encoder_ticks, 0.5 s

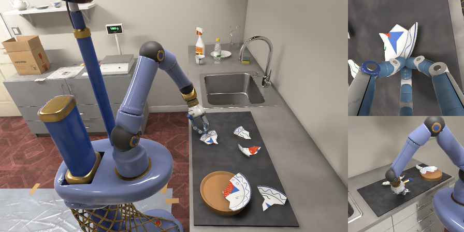R joints -56 32 0 113 -42 53 -44, 389 248 41, 36 -41 -84, -54 64 -55, 0, tips 0 -9 146, 6 4 145, -6 4 145. Torso joints 579. Base. Camera 325 -633 767, -9 81 -57, 100 5 -7
1416,2411,2052,3334,1572,2651,1553,0,0,-9,146,6,4,145,-6,4,145,579,0,0,2048

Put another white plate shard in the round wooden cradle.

1423,2369,2061,3328,1591,2690,1519,0,0,-3,142,-1,-1,141,0,0,141,579,0,0,2048
